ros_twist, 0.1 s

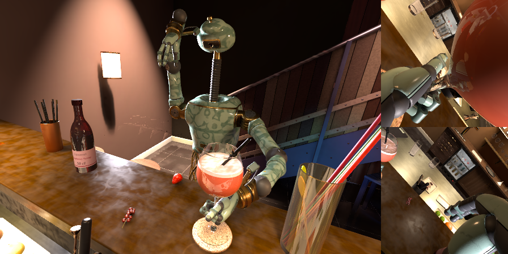R 311 -107 397, 0 0 -100, 100 0 0, 81, tips 13 -10 103, 18 89 104, 3 90 105. L 599 123 82, 28 -94 18, -88 -17 45, 0, tips 54 -81 66, 19 -37 51, 4 -38 45. Camera 934 243 388, -88 -36 -31, -39 92 5

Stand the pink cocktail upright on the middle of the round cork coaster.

right_twist: {linear: {x: 0.000, y: 0.000, z: 0.000}, angular: {x: 0.00, y: 0.00, z: 0.00}}
right_gripper: {position: 0.081}
right_thumb: {thumb_x: 0.000, thumb_y: 0.000, thumb_z: 0.000}
right_index: {index_x: 0.000, index_y: 0.000, index_z: 0.000}
right_middle: {middle_x: 0.000, middle_y: 0.000, middle_z: 0.000}
left_twist: {linear: {x: 0.002, y: -0.005, z: -0.004}, angular: {x: -0.02, y: -0.06, z: 0.00}}
left_gripper: {position: 0.000}
left_thumb: {thumb_x: 0.000, thumb_y: 0.000, thumb_z: 0.000}
left_index: {index_x: 0.000, index_y: 0.000, index_z: 0.000}
left_middle: {middle_x: 0.000, middle_y: 0.000, middle_z: 0.000}
